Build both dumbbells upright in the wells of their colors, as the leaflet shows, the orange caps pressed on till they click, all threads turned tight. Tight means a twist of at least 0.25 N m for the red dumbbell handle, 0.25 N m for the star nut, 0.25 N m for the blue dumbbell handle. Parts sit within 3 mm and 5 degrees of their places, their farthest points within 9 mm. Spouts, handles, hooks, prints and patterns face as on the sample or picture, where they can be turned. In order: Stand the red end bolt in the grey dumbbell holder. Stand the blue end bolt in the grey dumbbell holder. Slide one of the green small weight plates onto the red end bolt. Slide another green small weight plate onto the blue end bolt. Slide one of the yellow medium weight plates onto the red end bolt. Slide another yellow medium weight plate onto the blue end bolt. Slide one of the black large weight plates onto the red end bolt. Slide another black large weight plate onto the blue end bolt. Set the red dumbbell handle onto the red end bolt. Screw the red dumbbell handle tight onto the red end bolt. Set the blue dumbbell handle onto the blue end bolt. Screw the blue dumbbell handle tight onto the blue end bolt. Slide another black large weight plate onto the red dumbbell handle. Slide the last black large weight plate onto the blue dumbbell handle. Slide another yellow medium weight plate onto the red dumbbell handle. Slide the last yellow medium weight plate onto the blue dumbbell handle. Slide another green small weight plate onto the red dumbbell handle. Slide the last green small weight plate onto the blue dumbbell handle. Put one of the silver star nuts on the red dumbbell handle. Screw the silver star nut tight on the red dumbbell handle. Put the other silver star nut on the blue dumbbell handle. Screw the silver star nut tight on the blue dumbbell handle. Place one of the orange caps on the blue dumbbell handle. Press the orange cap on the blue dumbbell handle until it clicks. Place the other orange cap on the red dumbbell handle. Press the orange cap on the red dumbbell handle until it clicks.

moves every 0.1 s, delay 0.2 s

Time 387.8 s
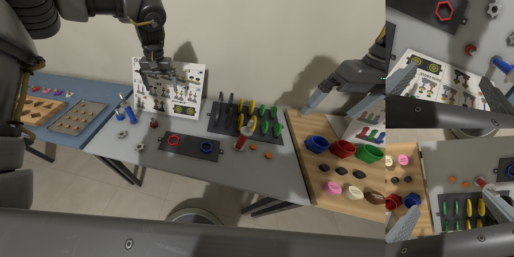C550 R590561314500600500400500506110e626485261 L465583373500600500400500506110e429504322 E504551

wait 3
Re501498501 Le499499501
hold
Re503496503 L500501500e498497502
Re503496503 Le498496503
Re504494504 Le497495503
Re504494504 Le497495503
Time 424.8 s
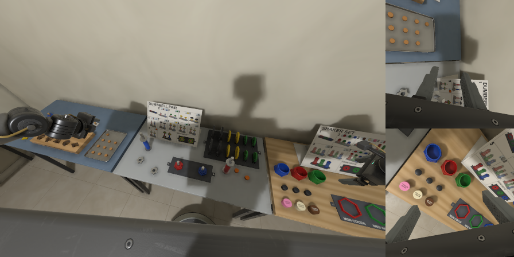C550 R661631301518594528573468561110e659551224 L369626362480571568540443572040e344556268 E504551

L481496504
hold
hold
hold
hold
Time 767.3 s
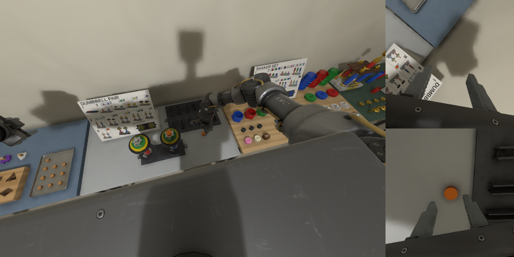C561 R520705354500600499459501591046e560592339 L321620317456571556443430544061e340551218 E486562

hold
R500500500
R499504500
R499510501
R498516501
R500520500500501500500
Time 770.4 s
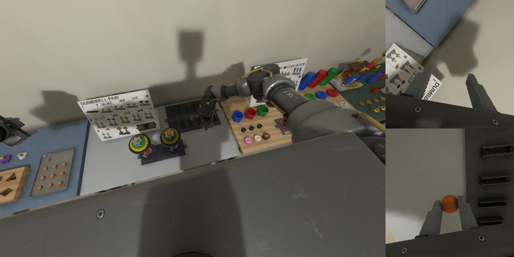C561 R519690355500600501463499593027e565582344 L321620317456571556443430544061e340551218 E486562

R494449513500506500500
R495458511500505499500
R496467509499504500500
R498482505499502500500
hold
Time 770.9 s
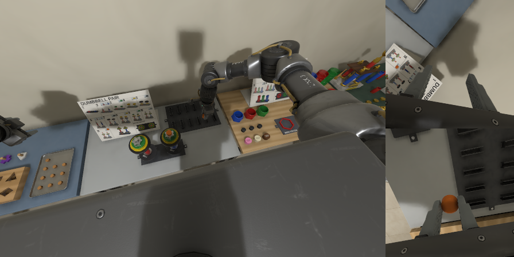C561 R517663362500600500474500597027e568564348 L321620317456571556443430544061e340551218 E486562

hold
hold
hold
B500500503
B500500513
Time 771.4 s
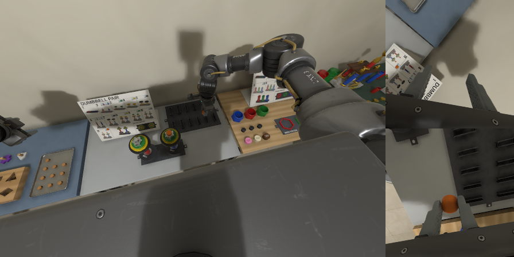C561 R516660362500600500475500597027e568563348 L321620317456571556443430544061e340551218 E486562

B501500528
R499500499 L499500498 B502500544
R497499499 B502500556
L497501497 B502500565
B502500572
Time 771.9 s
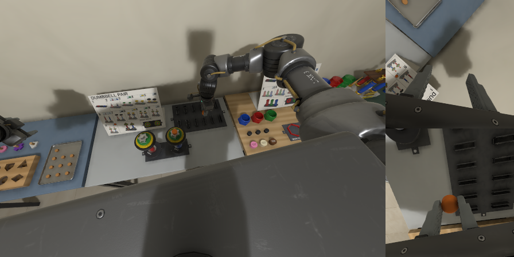C561 R516660362499600500475500597027e568563348 L321620316456571556443430544061e340551218 E486562

B503500574
R500500500 B503500575
R500500500 B503500571
B502500566
B502500556
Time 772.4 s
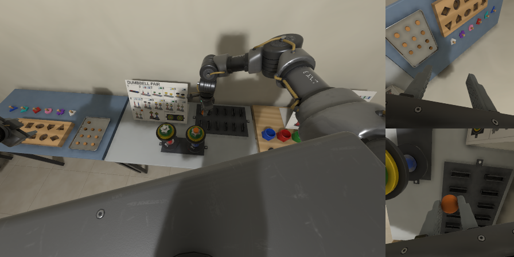C561 R515660363500600500475500597027e568563348 L321620316456571556443430544061e340551218 E486562

B501500544
R502500500 L502499501 B501500530
R503500500 B500500515
R504501501 L503499503
R503501501
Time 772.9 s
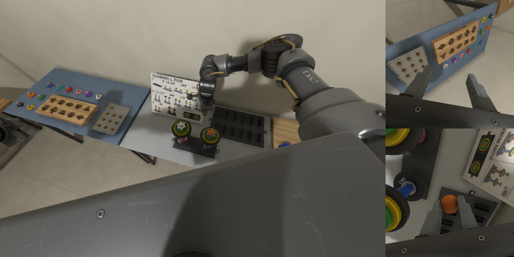C561 R516660363500600500475500597027e568563349 L321620317456571556443430544061e341551218 E486562

L501499501
hold
hold
hold
hold
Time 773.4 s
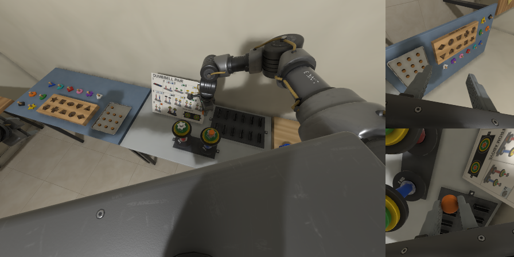C561 R516660362500600500475500597027e568563348 L321620317456571556443430544061e340551218 E486562

hold
R494493496500494500500
R487486491500488500500
R480483488500483500500
R478485487500482500500
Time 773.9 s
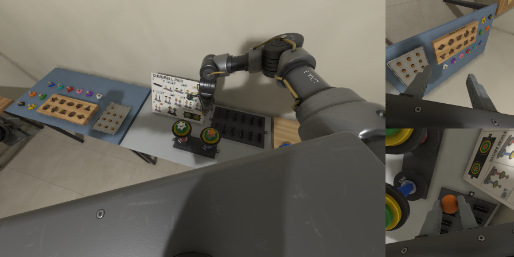C561 R514657361500600500467500595027e567561349 L321620317456571556443430544061e340551218 E486562

R478487488500481500500
R478488488500481500500
R479490487500481500500
R478490486500481500500
R478491485500481500500
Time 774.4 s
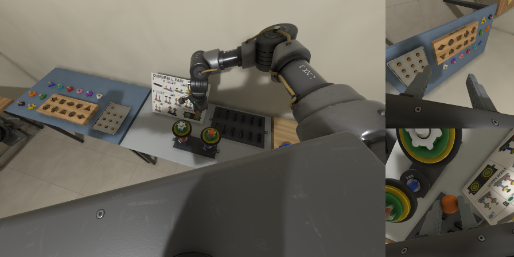C561 R504651355500600500441500581027e560557349 L321620317456571556443430544061e340551218 E486562

R477492484500481500500
R478494483500480500500
R479495482500481500500
R480497481500481500500
R481499481500481500500
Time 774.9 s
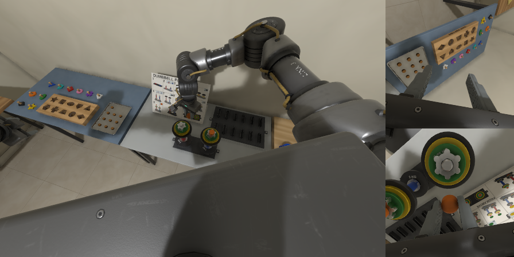C561 R493648347500600500418500557027e549554349 L321620317456571556443430544061e341551218 E486562

R482504481500482500500
R484507484500484500500
R490506489500489500500
hold
hold
